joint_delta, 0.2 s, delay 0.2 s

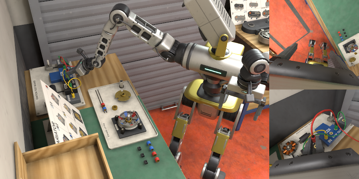R joints -21 130 -61 107 8 -39 -5, 214 -745 125, 21 -83 -51, -97 -24 0, 12. L joints 147 34 -114 96 -45 98 -125, 373 153 387, 0 0 -100, 0 -100 0, 110. Torso joints 377. Base. Camera 1165 158 1096, -67 -35 -66, -46 89 0

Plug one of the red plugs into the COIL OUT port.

R493491509499507481497488 L500500500500500500500500 B500500500
